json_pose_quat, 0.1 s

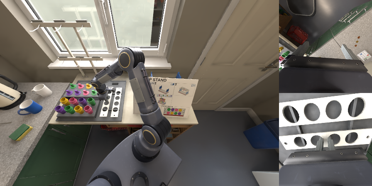R 515 -160 33, 0 0 -100, -71 71 0, 13. L 343 464 322, 0 0 -100, 0 100 0, 110. Base. Head -45 53. Camera 26 -52 688, 43 -43 -80, -70 -71 0
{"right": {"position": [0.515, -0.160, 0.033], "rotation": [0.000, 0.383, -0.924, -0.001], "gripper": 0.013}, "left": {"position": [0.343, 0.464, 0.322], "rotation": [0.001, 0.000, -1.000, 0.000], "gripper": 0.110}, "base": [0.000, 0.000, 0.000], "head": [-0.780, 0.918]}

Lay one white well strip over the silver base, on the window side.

{"right": {"position": [0.515, -0.159, 0.071], "gripper": 0.000}, "head": [-0.778, 0.918]}
